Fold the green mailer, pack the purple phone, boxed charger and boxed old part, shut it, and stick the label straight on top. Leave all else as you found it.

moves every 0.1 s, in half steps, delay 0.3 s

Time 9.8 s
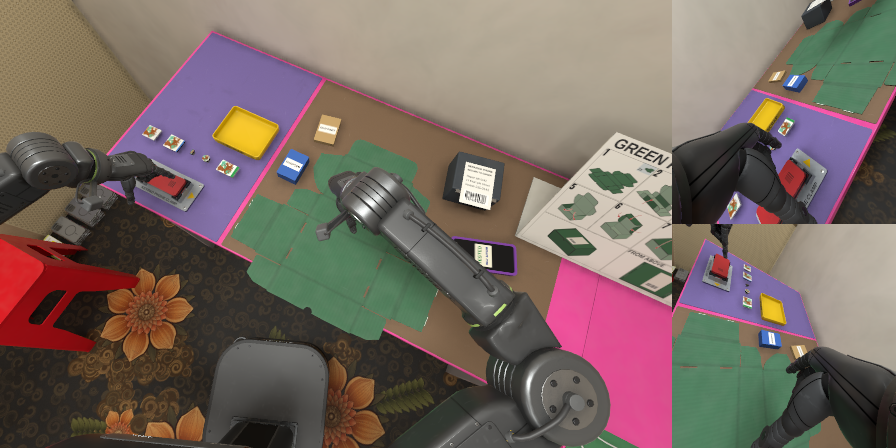C571 R503641308508599489460513591060t513489603i512587604m505537562r492534556l482532550e559597235 L398656324490599490430486430061t513511603i513411604m505463562r492466556l482468550e335610257

R499538498499496502500
R499520498
hold
hold
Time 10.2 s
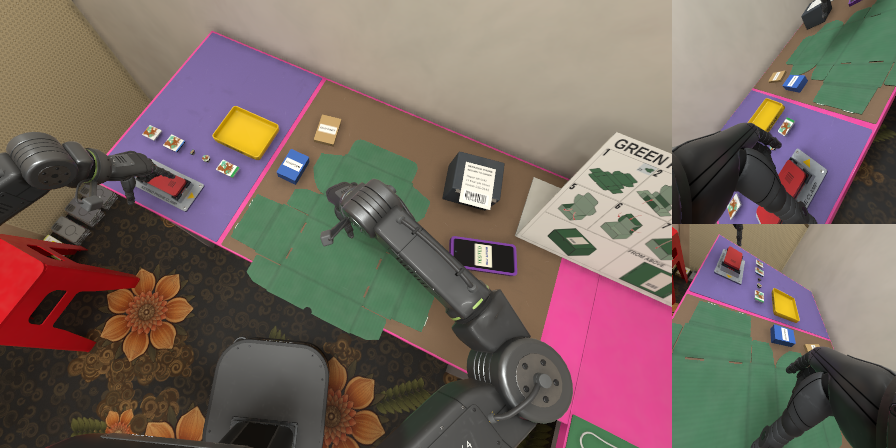C571 R502654309507599487455514588060t513489603i512587604m505537562r492534556l482532550e558608237 L398656324491599490430486430061t513511603i513411604m505463562r492466556l482468550e335610257

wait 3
R501498496
hold
R499498496
hold
hold
R501498498
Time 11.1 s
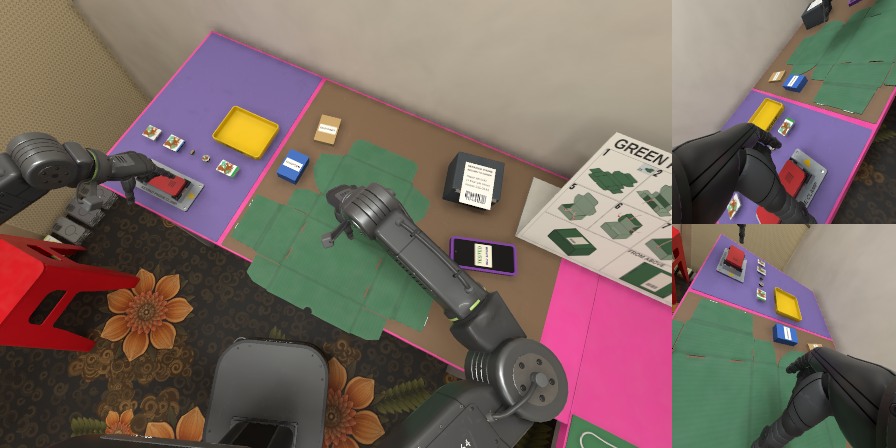C571 R502656309507599488454514588060t513489603i512587604m505537562r492534556l482532550e558610236 L398656324490599490430486430061t513511603i513411604m505463562r492466556l482468550e335610257

hold
B500498495
B499493481
B497488464
B495483450
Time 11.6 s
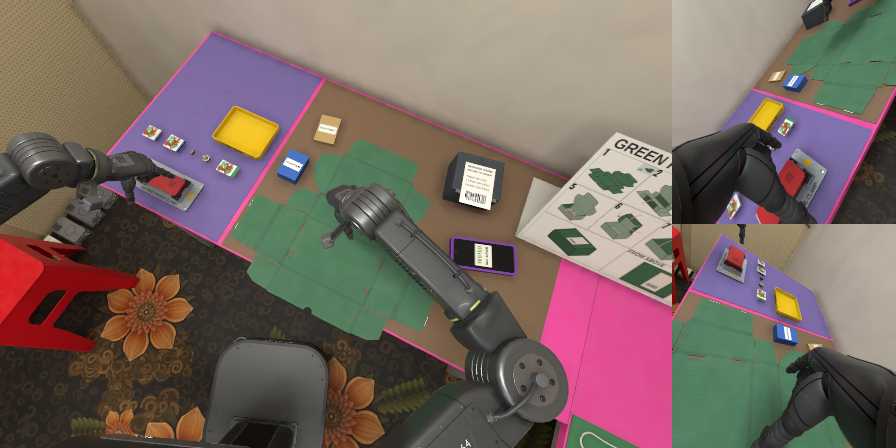C571 R502656309507599487454514588060t513489603i512587604m505537562r492534556l482532550e558610236 L398656324491599490430486430061t513511603i513411604m505463562r492466556l482468550e335610257

B494479441
B494478438
B495480441
B496483450
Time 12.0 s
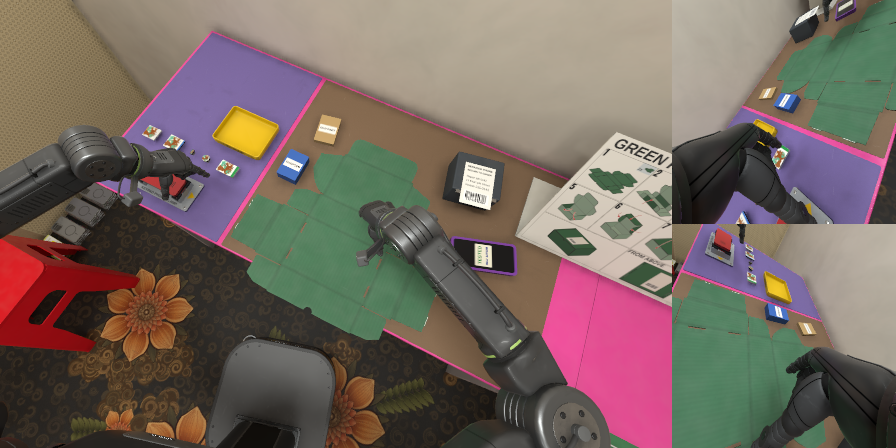C571 R518656301506599487463514592060t513489603i512587604m505537562r492534556l482532550e568610223 L416656326490599491424487437061t513511603i513411604m505463562r492466556l482468550e348610266

B497488464
L494500500500500500500 B498494482
L494500500
L494500500
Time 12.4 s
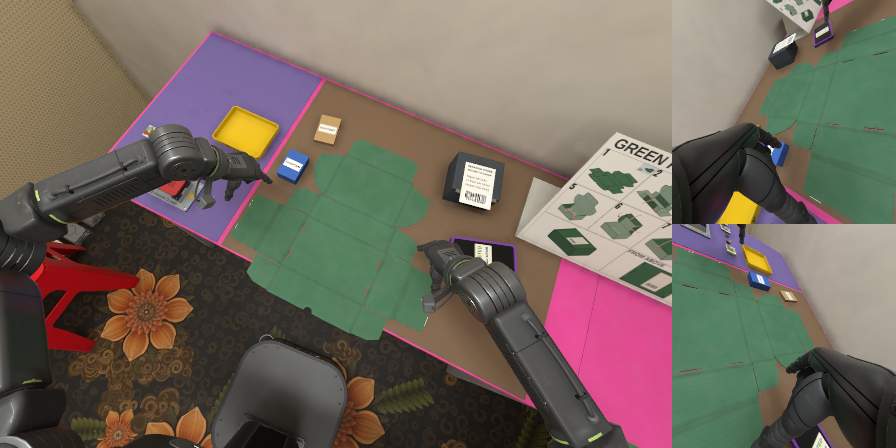C571 R549656280502599486481514597060t513489603i512587604m505537562r492534556l482532550e582610196 L454656324488599493413486453061t513511603i513411604m505463562r492466556l482468550e372610277

hold
hold
hold
hold
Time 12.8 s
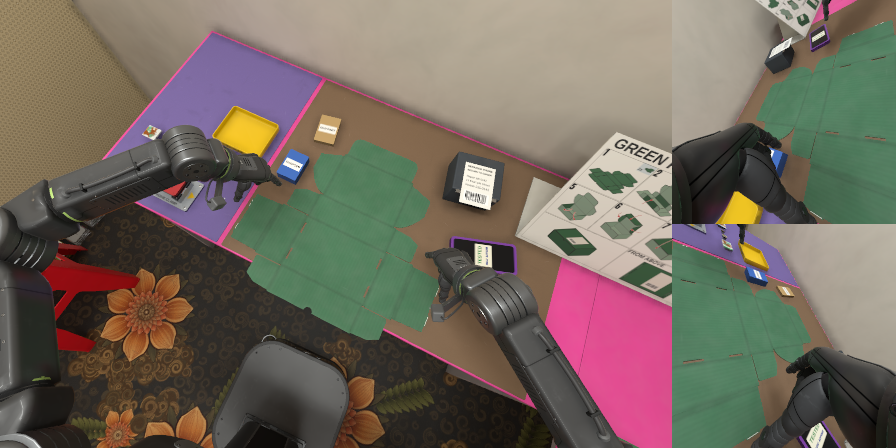C571 R551656277503599486483514598060t513489603i512587604m505537562r492534556l482532550e583610191 L457656323488599494412486454061t513511603i513411604m505463562r492466556l482468550e377610279

hold
R501524504500502500500t500501500i500499500 L501524504500498500500t500499500i500501500
R503550511500504500500t500506501i500494500 L504550509500496500500t500494501i500506501
R506570516500506500500t500509499i500488493 L506570514500494500500t500491499i500511497
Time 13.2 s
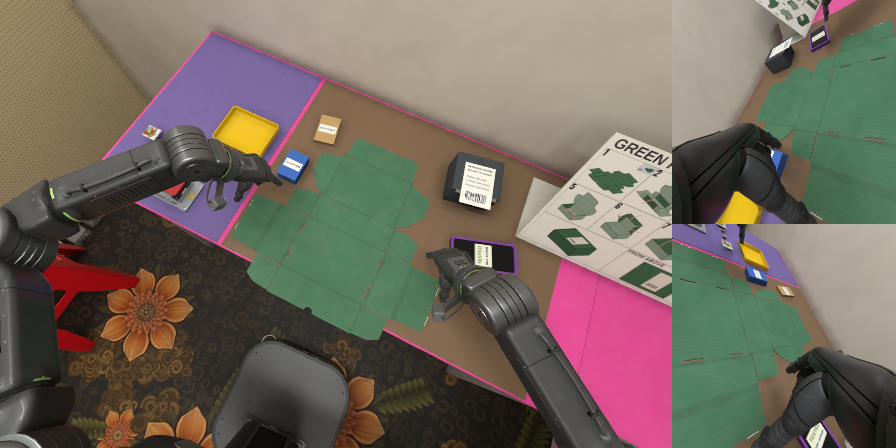C571 R551656277503599486483514598060t513489603i512587604m505537562r492534556l482532550e583610191 L457656323488599494412486454061t513511603i513411604m505463562r492466556l482468550e377610279

R505574518500506500500t500512494i500489490 L508576517500494500500t500488494i500515489
R505574518502506499500t500513488i500490487 L508576517500494500500t500487488i500513487
R504574516502506499500t500511488i501491492 L506574514502494501500t500489488i500510490
R502568513t500508492i500496496 L505568512502494499500t500492492i500503496
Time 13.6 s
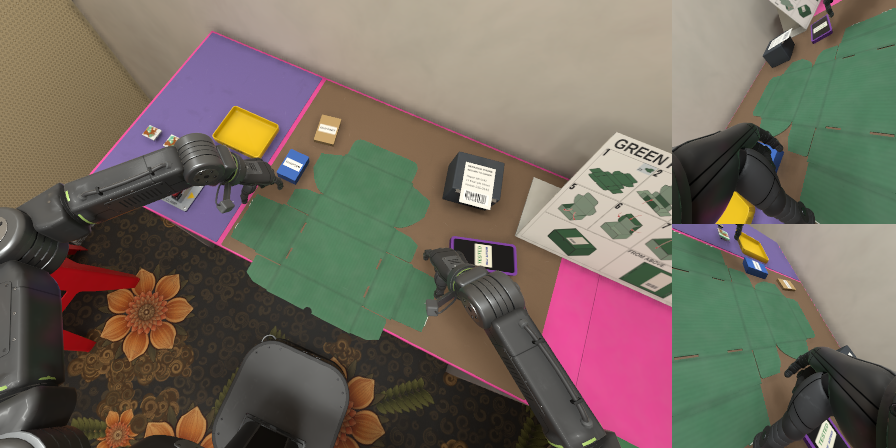C571 R552665280502599486485515598047t513497604i512576602m505537562r492534556l482532550e583613193 L458665326488599493414486452048t513503604i513421603m505463562r492466556l482468550e378613279

R502560509500504500500i501497499 L502560507i500503499
R501548504t500504499 L501550502t500497499
R500540500i501494499r500500499l501500499 L498540499t500497499i501506499r500500499l500500499
R499532498t500501500i500499500r500500499l501500500 L499534496t500499500i500501500e512508503
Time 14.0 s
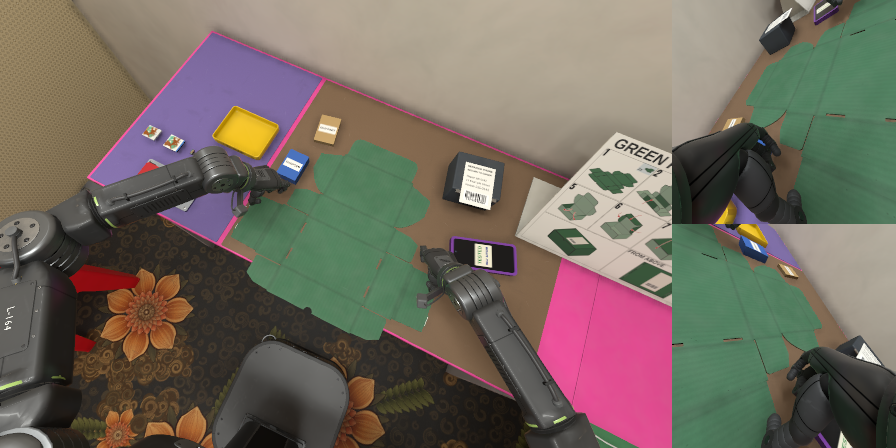C571 R553678283502599486489514598029t513510591i513567592m505537562r492534556l482532550e580619196 L459678329488599493415486449029t513490591i513433591m505463562r492466556l482468550e382619280

R497528495r500499500 L499526496500500500500t500499500e510506503
R499518496502498501500r500500501 L499516496
L499506498l500500501
hold
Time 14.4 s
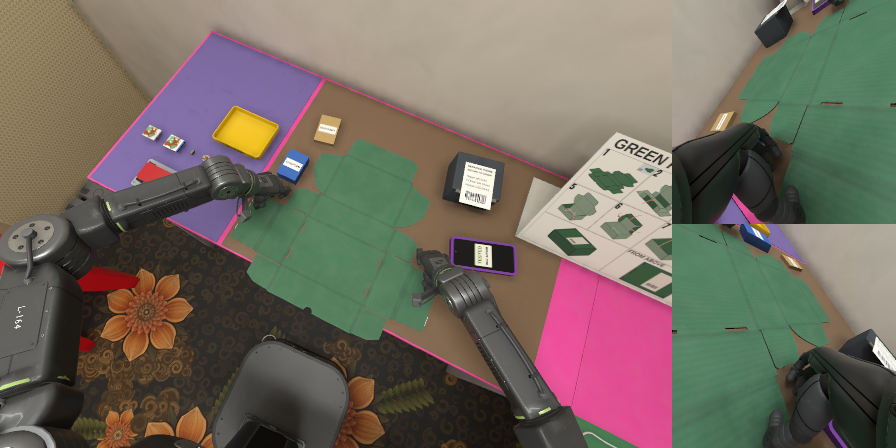C571 R553686283501599486489515598025t513513591i514564591m505537562r492534555l482532550e579623197 L459686329488599493415486448024t513487591i513436591m505463562r492466555l482468550e384622280

hold
R495502490500498500500e502494501 L492502491500504500500
R489502482498496499500i499501501 L488502484500506500500
R485502473498492499500 L483502474500508500500i500500501
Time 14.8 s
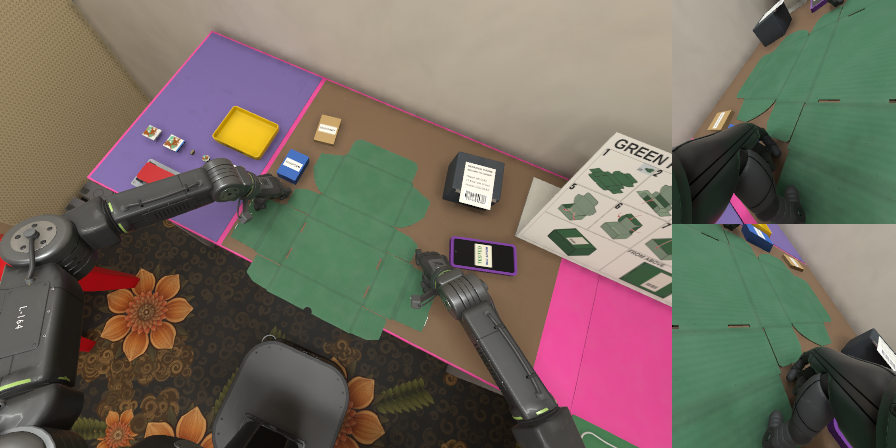C571 R553687283501599487489513598026t513513591i514565591m505537562r492534556l483532550e579624197 L459687328488599493415486448025t513487591i513435591m505463562r492466555l482468550e384622280

R485502466498490499500 L482502470499510502500
R486502463498488499500 L482500468499512502500
R486504463498488499500 L483502466499512502500
R486504463498488499500 L483502466500512500500
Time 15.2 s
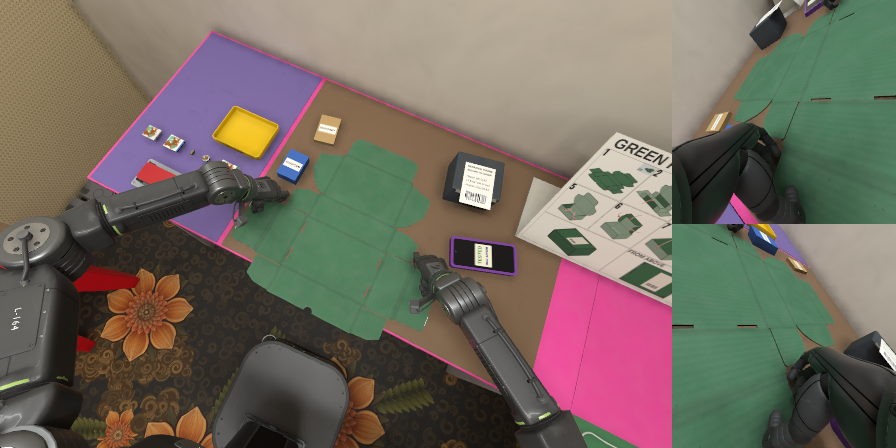C571 R551687281502599487486513598026t513513591i513566591m505537562r492534556l483532550e580623196 L458687327489599493414487451025t513487591i513434591m505463562r492466555l482468550e382622279

R486504461498488499500i500498501 L483502466500512500500i500502501
R486504461498488499500 L483502466498510501500
R486504463498488499500i500497501 L485502466498510501500
R487504467 L486502469
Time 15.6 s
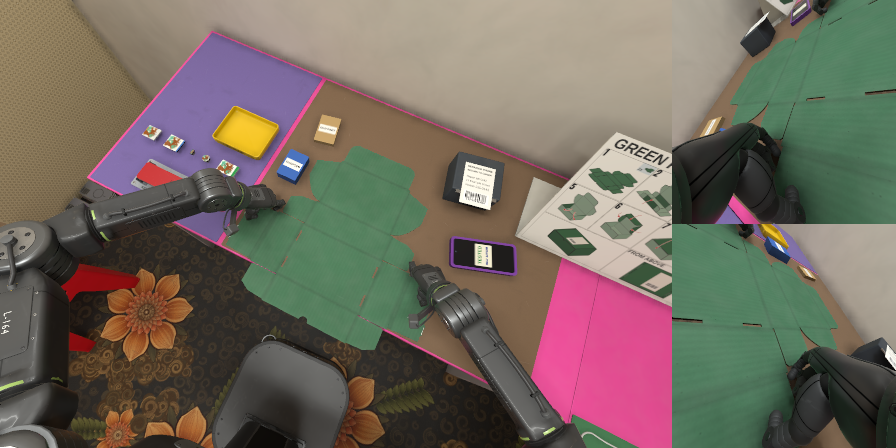C571 R549687275503599487479513597027t513513591i513567591m505537562r492534556l483532550e581622191 L454687320488599495410487458026t513487591i513433591m505463562r492466555l482468550e377622277

R489500472 L489500474500506500500i500502500
R498478485501494502500i500497501 L494478486501508498500
R509454498507488504500i500497500 L499458489502512494500
R527442506519482507500i500499500 L504454464502518492500
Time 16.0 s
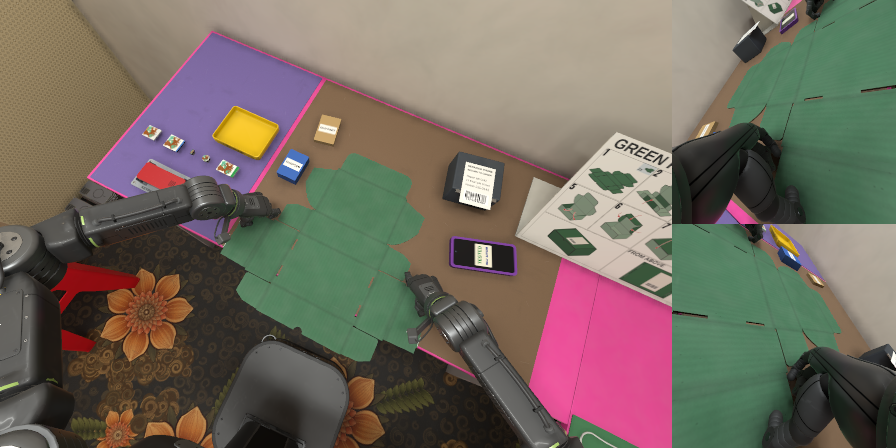C571 R547687270504599488473513595026t513513591i513566591m505537562r492534556l483532550e582622187 L452687316488599495408487462025t513487591i513434592m505463562r492466555l482468550e373621275

R544446505526480512500i500501499 L507468427503524490500i500499500
R560454503532480513500 L509484398501526490500
R565462504533480516500 L510492386501526490500e471490479
R566476515533480516500i500501500 L509496382500526492500
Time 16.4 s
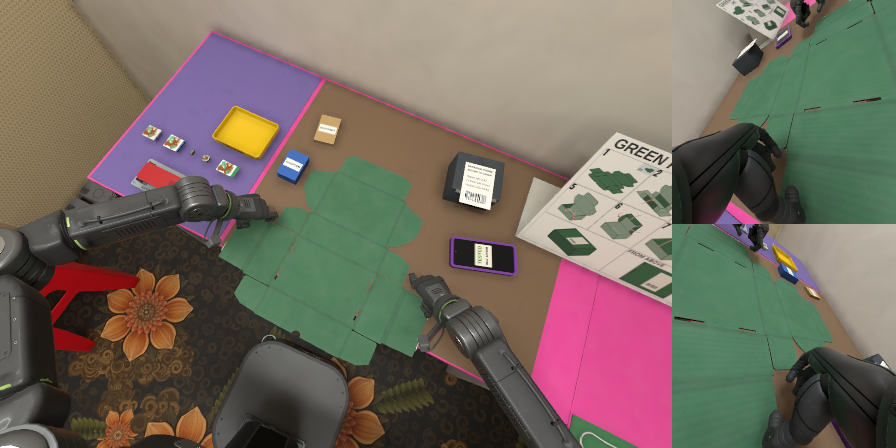C571 R549680269502600494465506594025t513513591i513564592m505537562r492534556l483532550e584619183 L452681311491600497405490470025t513487591i513436592m505463562r492466555l482468550e370619273

R568492530533480516500 L509498382498528491500
R567516549533482516500 L509498384498528491500
R563536562532484518500 L509498390498526491500
R554544564529486517500 L507498402500522492500
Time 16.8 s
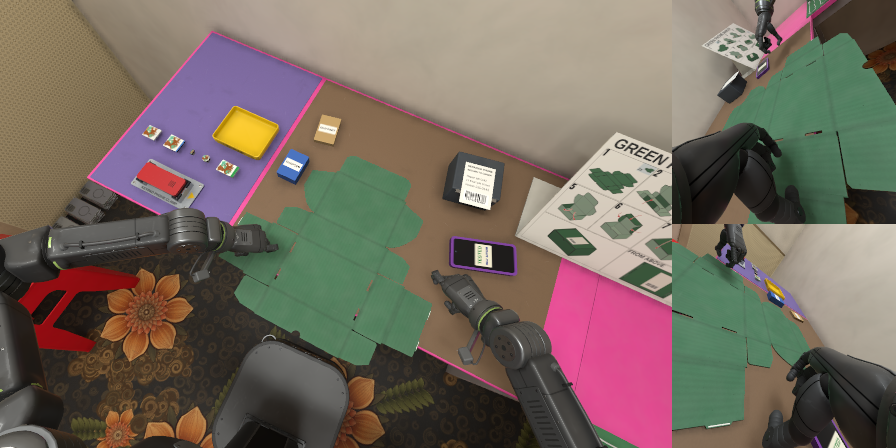C571 R561674272491599514454484587026t513513591i513565591m505537562r492534556l483532550e585617175 L454680291496600500401496486025t513487591i513435592m505463562r492466555l482468550e364618268

R545542555523488513500 L505498418500518494500
R528532539517492507500 L503498440499514496500
R516522525512494503500 L502500459499510496500
R506510514 L500500477
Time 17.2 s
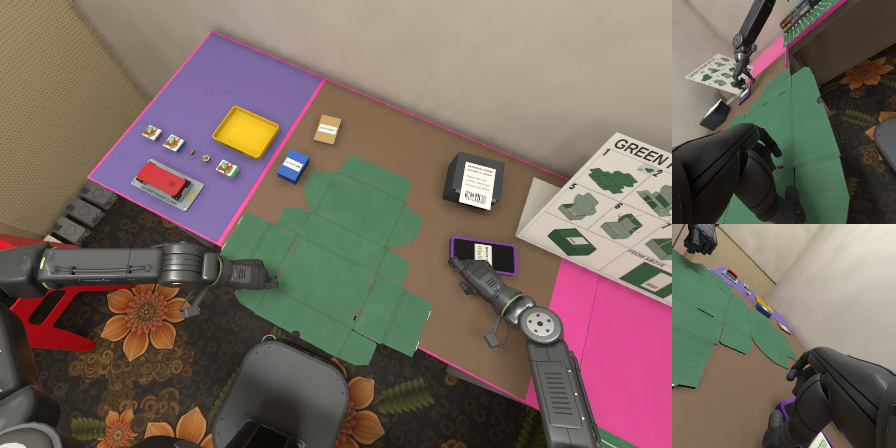C571 R571678282480594529449465578026t513513591i513565591m505537562r492534556l483532550e582627182 L455679274501600500400501500025t513487591i513435592m505463562r492466555l482468550e360618265

hold
R498500499500500500500
hold
R499498498
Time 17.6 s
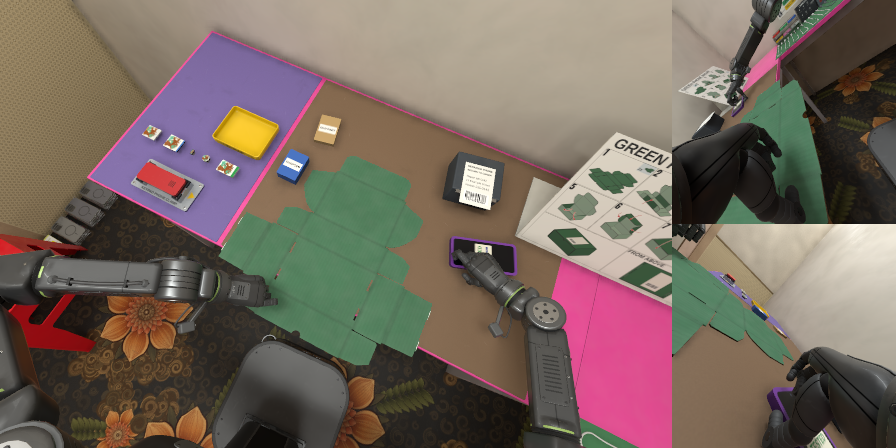C571 R575683288474590535447456573026t513513591i513565591m505537562r492534556l483532550e577634190 L456679265504600500400504507025t513487591i513435592m505463562r492466555l482468550e359619264

hold
Lt511494503i500494502m500500504r500500501
Lt532479501i501478506m499491527r500500514l500501503
Lt542461492i505457498m498455543r497478541l497493524
Lt534448478i506455488m499418525r494434539l489464537
Lt508445470i507471487m500417496r494417514l482438523
Lt492460475i506486490r497436490l484439499
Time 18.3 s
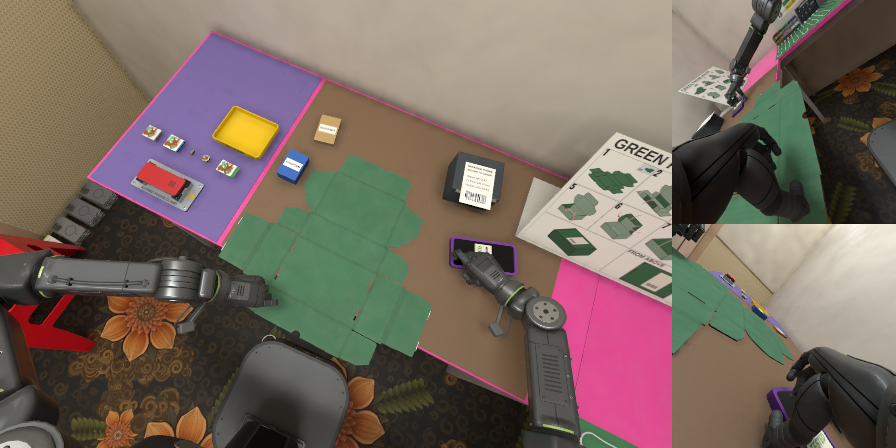C571 R575683288474590535447456573026t513513591i513565591m505537562r492534556l483532550e577634190 L456679265504600500400504507024t519484593i513431593m505464565r492466556l482468550e359619264

Lt488480487i504495495l495464487
Lt491494499i502497497m500496495r500492493l501488492
Lt494498500r500494494l502494495
Rt511506502i500506502m500500505 Ll501496496
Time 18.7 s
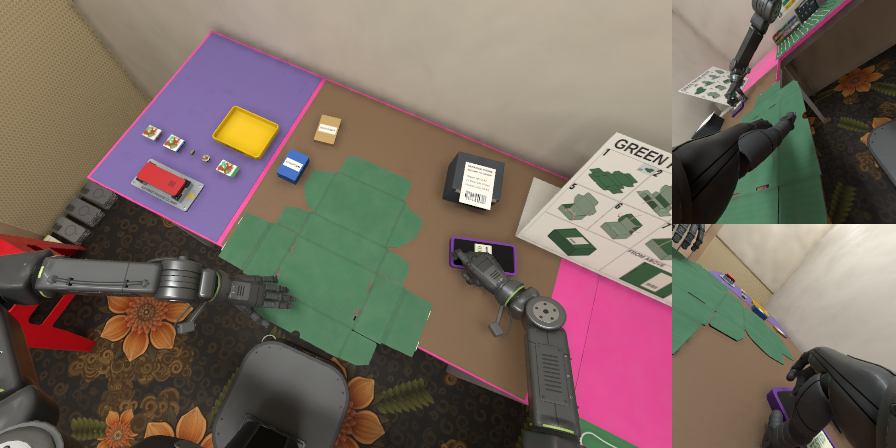C571 R575683288474590535447456573026t513513591i513565591m505537562r492534556l483532550e577634190 L456679265504600500400504507028t557420565i521383584m504375591r485390592l466413584e359619264

Rt532522501i501525505m499509527r499500514l500499503 Ll500497496
Rt542540492i503544497m498545543r496522540l497506523 Lt498499500
Rt534553479i506545489m499582524r494566539l489533537 Lt497499500l500499499
Rt508554470i507528487m500582496r494583514l482563521 Lt501500500
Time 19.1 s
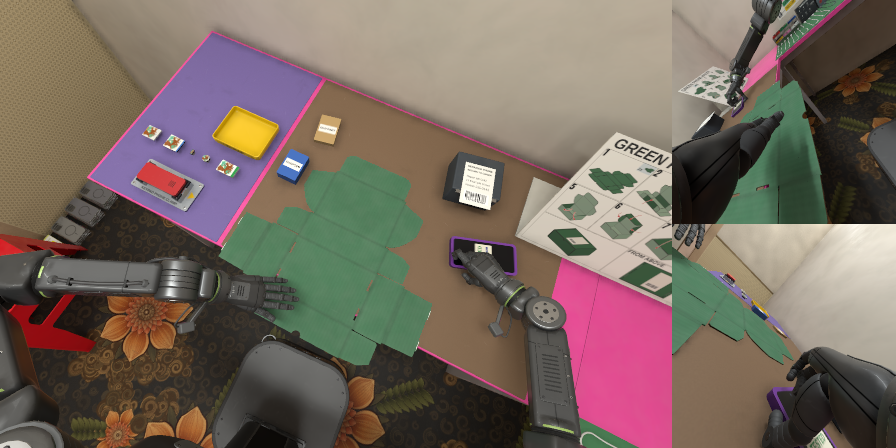C571 R575683288474590535447456573025t515514591i513567592m505537563r492534556l483532550e577634190 L456679265504600500400504507025t548414562i523380581m504372586r486379583l467399573e359619264

Rt492539475i507513490m501551480r497564490l484561502
Rt487521487l496539488
Rt491508495m500505495r500508492l500513491
R498500499t495503499m500502498r500506494l502505495 L499504498
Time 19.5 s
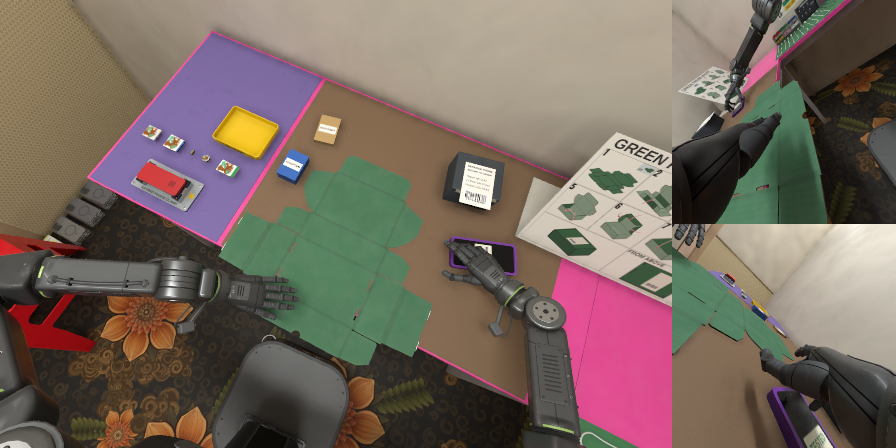C571 R575683288474590535447457573035t561566576i518616586m503610600r486590601l470560588e577634190 L456679265504600500400504507024t545412562i523380581m504372586r486378582l467397571e359619264

R498506501502500501500t497501501l501504496 L499524498
R495514503504500501500l500503496 L499546498
R494522505503500503500t499500500 L499552498
R494526505505500504500 L499544498502500499500
